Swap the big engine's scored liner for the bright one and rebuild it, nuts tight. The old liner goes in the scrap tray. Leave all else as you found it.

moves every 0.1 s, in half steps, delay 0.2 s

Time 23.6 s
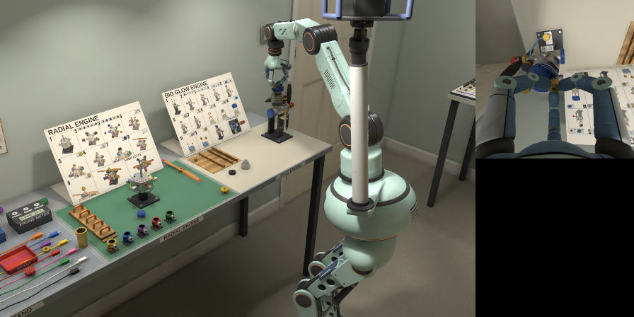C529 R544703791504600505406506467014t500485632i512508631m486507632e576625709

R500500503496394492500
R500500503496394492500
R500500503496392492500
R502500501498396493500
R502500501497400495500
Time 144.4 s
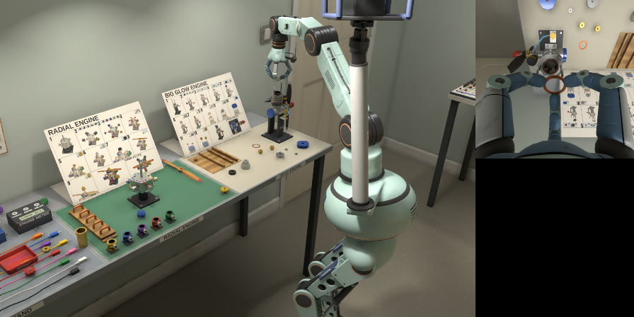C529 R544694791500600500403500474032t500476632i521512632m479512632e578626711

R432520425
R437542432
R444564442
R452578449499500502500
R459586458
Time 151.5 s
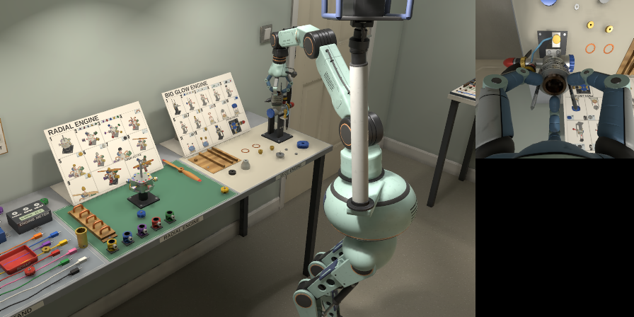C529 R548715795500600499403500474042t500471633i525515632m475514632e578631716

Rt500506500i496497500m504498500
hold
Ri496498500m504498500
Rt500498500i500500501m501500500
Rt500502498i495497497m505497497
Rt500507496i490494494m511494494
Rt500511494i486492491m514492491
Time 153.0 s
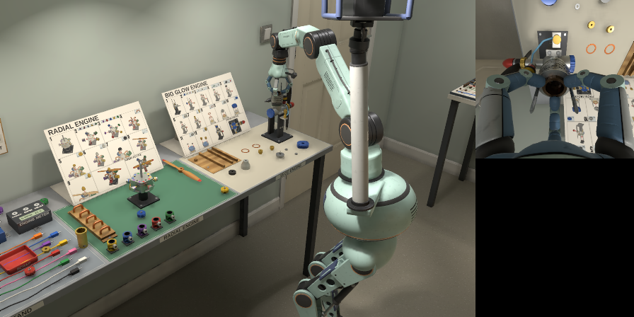C529 R548715796500600500403500474032t500476632i521512631m479512631e578631716

R500482500
R500474500
R500468500
R500460500
R500454500
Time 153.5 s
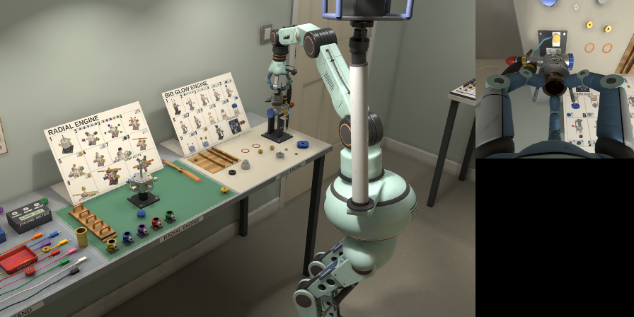C529 R548710796500600500403500474032t500476632i521512631m479512631e578630716

R501448498m512492493
R501446498
R501448498
R500450497
R494434492
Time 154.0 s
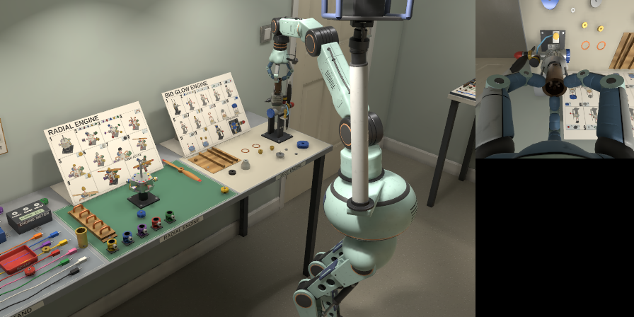C529 R548696795500600500403500474032t500476632i521512631m479512631e579628714

R485420480
R467430452
R450452429
R440476416
R435488412
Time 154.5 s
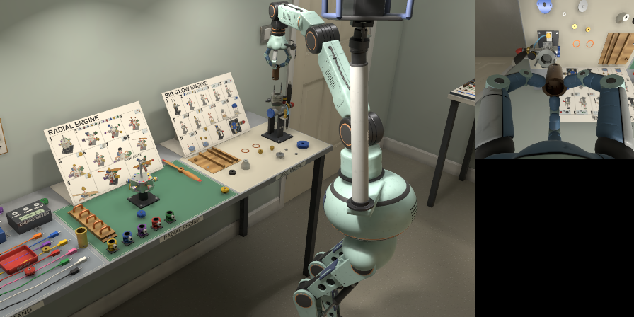C529 R541679786500600500403500474032t500476632i521512631m479512631e578622707

R437496413
R437498410
R437500410
R437498410
R437498413
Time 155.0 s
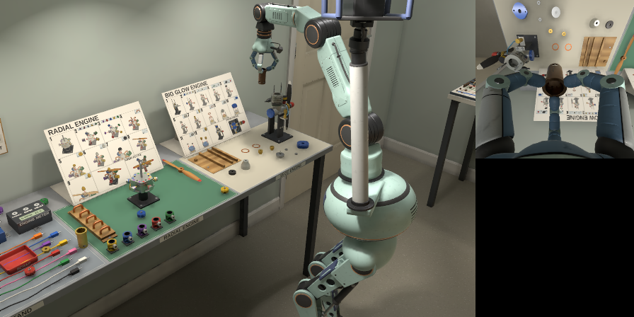C529 R524678762500600500403500474032t500476632i521512631m479512631e575613691

R437500413i489492493m511491493
R435500412
R438500412
R440498413
R437500413
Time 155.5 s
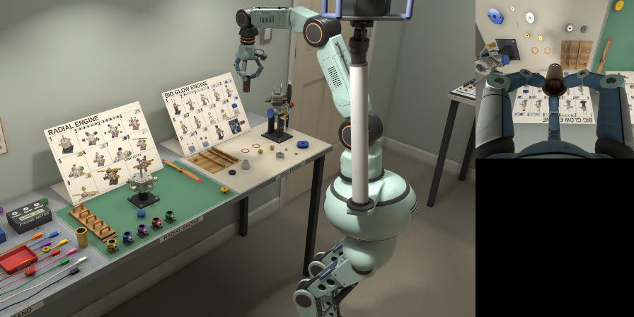C529 R507678738501600501403501474032t500475632i521511631m478511631e572609680

R437498413
R437498413
R437500410
R437500410
R437500413
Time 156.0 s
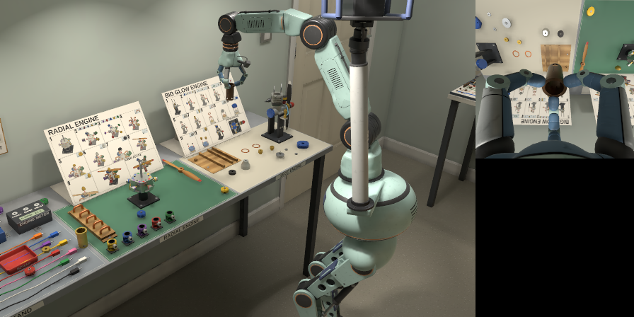C529 R490678714501600501403501474032t500475632i521511631m478511631e567610673

R437500413499500502500
R437500413i489492493m512493493
R438500412
R443500418
R448500428
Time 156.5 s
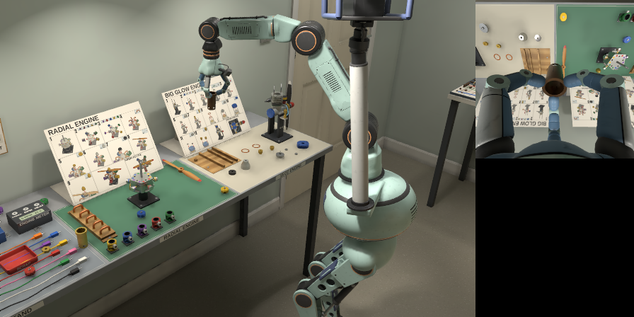C529 R473678690501600501403501474032t500475632i521511631m479511631e557614667

R458500441
R468500455
R482498475
hold
hold
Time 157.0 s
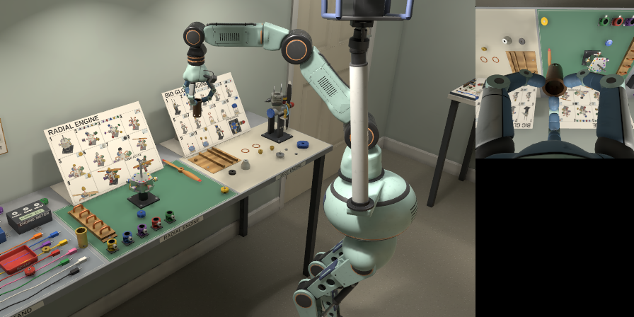C529 R463678676500600501403501474032t500475632i521511631m479511631e549620663

hold
hold
R500500500 B500501500
B501503500
B502505500
B504507500
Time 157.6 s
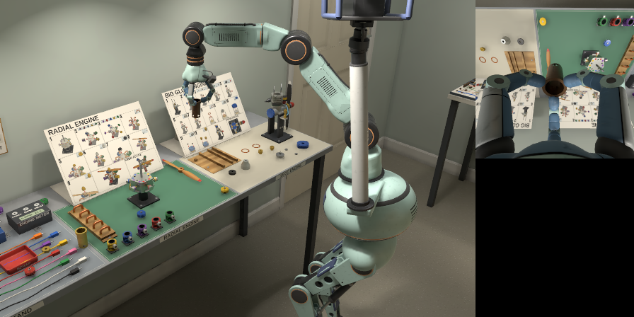C529 R463678676500600500403500474032t500475632i521511631m479511631e549620663

B505510500
B505512500
B505514500
B506516500
B508518500
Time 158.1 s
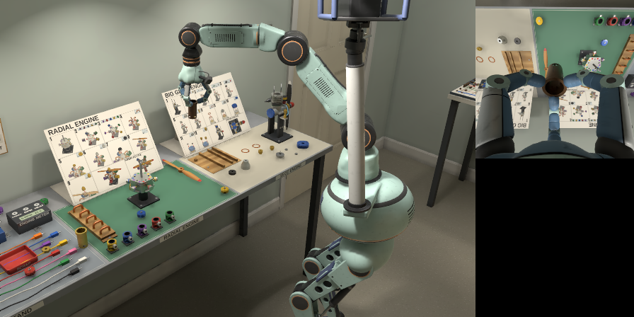C529 R458678672500600500403500474032t500475632i521511631m479511631e544619659

B509519500
B509521500
B509523500
B511526500
B511527500
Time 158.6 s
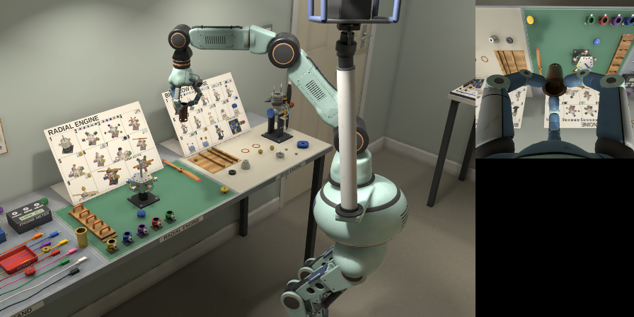C529 R450678665500600500403500474032t500475632i521511631m479511631e535619651

B512528500
B513530500
B514532500
B514532499
B514534499
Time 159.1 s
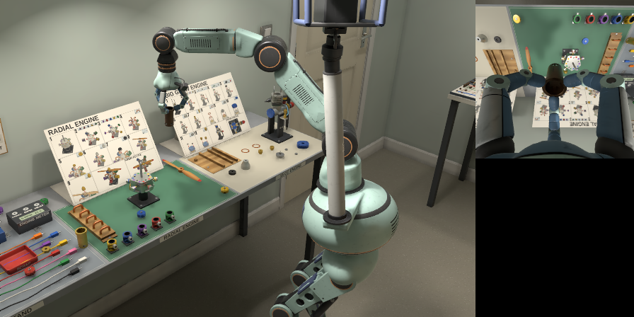C529 R437678654500600500403500474032t500475632i521511631m479511631e522619640

B514535500
B515536500
B516537500
B516537500
B516538500
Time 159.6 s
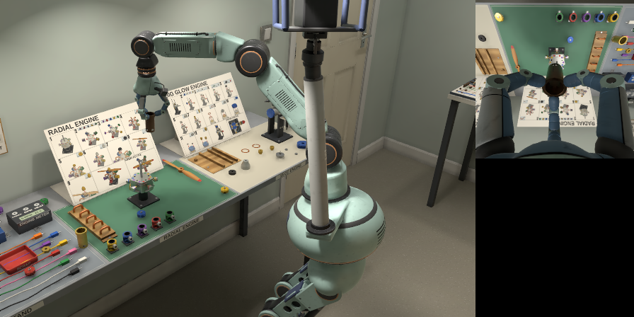C529 R422678641500600500403500474032t500475632i521511631m479511631e506619627

B516539500
B517540500
B517541500
B517541500
B517540500
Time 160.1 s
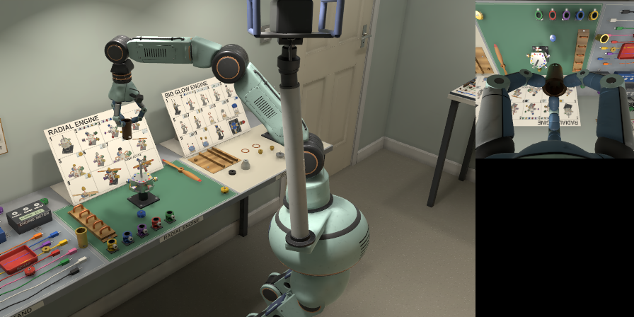C529 R404678626500600500403500474032t500475632i521511631m479511631e488619612

B517540500
B518541500
B518541500
B517540499
B517540499
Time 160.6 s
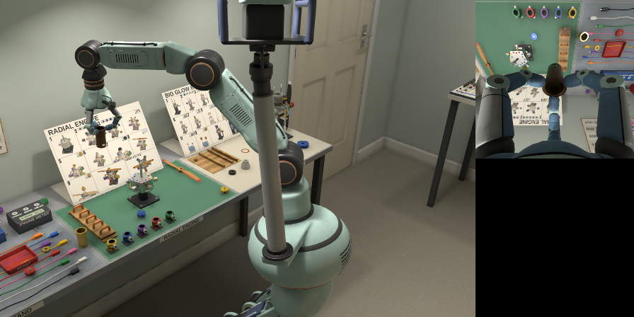C529 R386678611500600500403500474032t500475632i521511631m479511631e470619596

Rt500510494i489491493 B516539500
B516539500
B516538500
B516538500
B515537500
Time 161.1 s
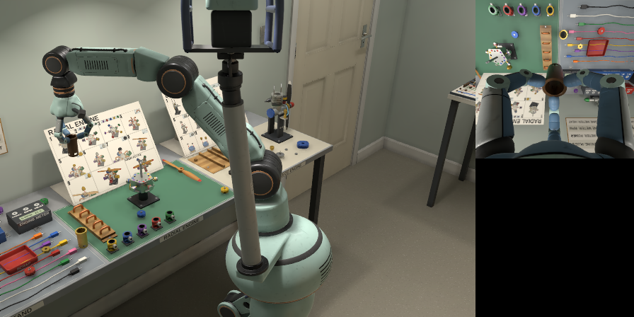C529 R368678596500600500403500474032t500475632i522511631m479511631e452619582

B515535500
B515534500
B514533500
B513532500
B513530500
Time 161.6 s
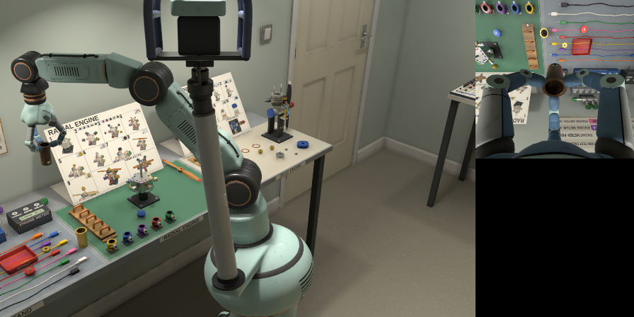C529 R352678583500600500403500474032t500475632i522511631m479511631e436619568

B512529500
B511527500
B511525500
B510523500
B509522500
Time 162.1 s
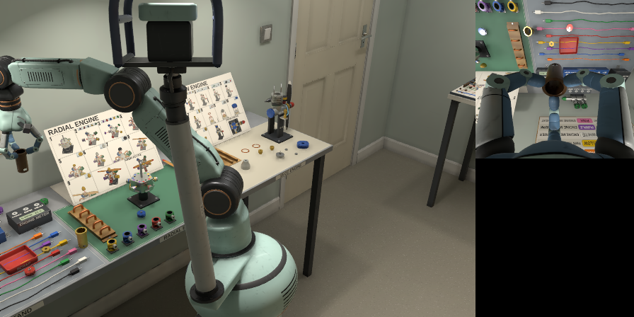C529 R339678572500600500403500474032t500475632i522511631m479511631e424619558

B508520500
B508518500
B507515499
B506514499
B505512500
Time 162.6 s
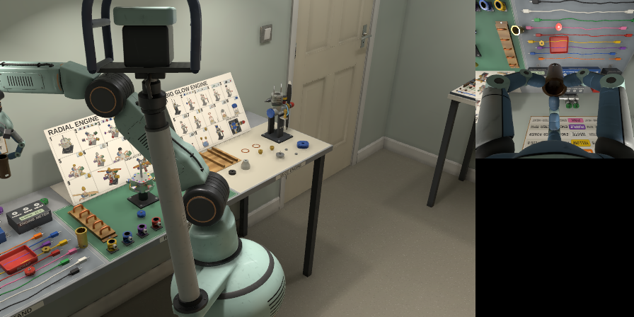C529 R330678564500600500403500474032t500475632i522511631m479511631e415619550

B504510501
B503507500
B502505500
B501503500
hold
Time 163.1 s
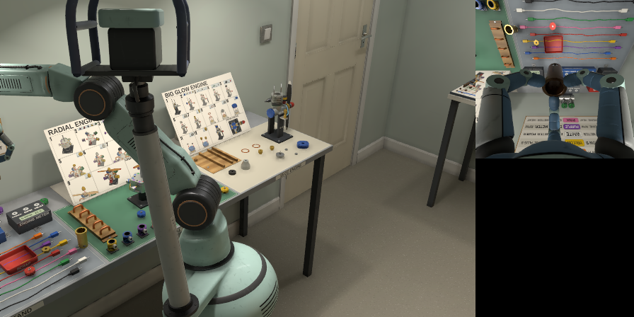C529 R325678560500600500403500474032t500475632i522511631m479511631e411619547

hold
hold
Ri488493493m511493494
hold
hold
